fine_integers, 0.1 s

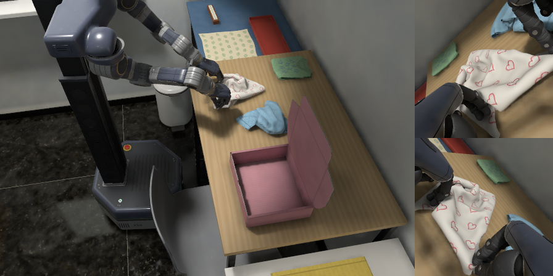R 457 -117 908, 0 1 -100, 89 46 0, 0, tips 13 41 125, 24 48 125, 7 52 126, -10 43 56, -22 42 51. L 432 42 876, 2 0 -100, -100 0 -2, 33, tips 15 -23 125, 23 -71 126, 6 -71 125, -10 -40 66, -21 -39 60. Base. Camera 390 -1181 1996, 1 63 -78, 100 -3 -1
45728,-11691,90814,-16244,-26820,-57,0,1337,4110,12515,2359,4848,12502,685,5224,12582,-1010,4277,5566,-2190,4170,5084,43234,4224,87587,-22110,22085,-270,3318,1516,-2253,12454,2346,-7055,12570,633,-7088,12530,-989,-4047,6615,-2123,-3905,5963,0,0,0

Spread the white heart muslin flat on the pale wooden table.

45728,-11701,90803,-16239,-26822,-53,0,2076,8569,9844,1736,2906,11447,357,3099,11187,-1058,4234,5597,-2149,4157,5113,43212,4197,87373,-22090,22099,-276,3360,1528,-2228,12457,2345,-7065,12596,630,-7138,12552,-996,-4056,6672,-2056,-3909,5972,-15,-14,1
